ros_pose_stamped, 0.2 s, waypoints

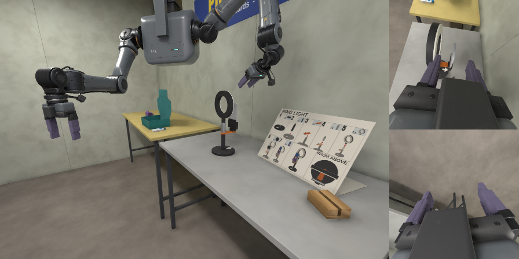R 611 -198 242, 0 0 -100, 0 -100 0, 94. L 95 448 403, -61 -54 -58, -67 75 0, 54. Base. Camera 1092 451 417, -93 -27 -25, -27 96 -3
right_pose: {position: {x: 0.6106, y: -0.1980, z: 0.2423}, orientation: {x: -1.000, y: 0.000, z: 0.000, w: 0.000}}
right_gripper: {position: 0.0940}
left_pose: {position: {x: 0.0948, y: 0.4479, z: 0.4032}, orientation: {x: 0.317, y: -0.830, z: 0.163, w: 0.429}}
left_gripper: {position: 0.0537}
base: {forward: 0.0000, left: 0.0000, turn_left: 0.000}

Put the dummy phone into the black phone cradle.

right_pose: {position: {x: 0.6103, y: -0.1982, z: 0.2423}, orientation: {x: -1.000, y: 0.000, z: 0.000, w: 0.000}}
left_pose: {position: {x: 0.1144, y: 0.4742, z: 0.4252}, orientation: {x: 0.316, y: -0.829, z: 0.165, w: 0.431}}
left_gripper: {position: 0.0940}
base: {forward: 0.0000, left: 0.0003, turn_left: 0.000}
